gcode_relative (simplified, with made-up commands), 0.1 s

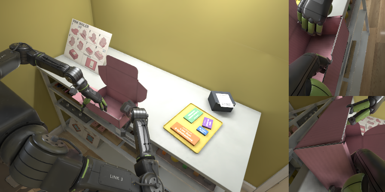R 513 -116 849, 58 6 -82, 2 100 9, 5, tips 14 36 124, 21 56 125, 4 57 125, -13 60 121, -27 60 110. L 385 45 865, -23 4 -97, -64 75 18, 96, tips 15 12 123, 21 -105 124, 4 -106 125, -13 -107 122, -28 -103 103. Base. Camera 6 -512 1565, 63 40 -67, 58 -81 7

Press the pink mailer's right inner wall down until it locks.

T1 G91 G1 X0.0 Y0.0 Z0.0 A0.0 B0.0 C0.0 S0.0
T2 G91 G1 X-1.1 Y-0.2 Z-0.2
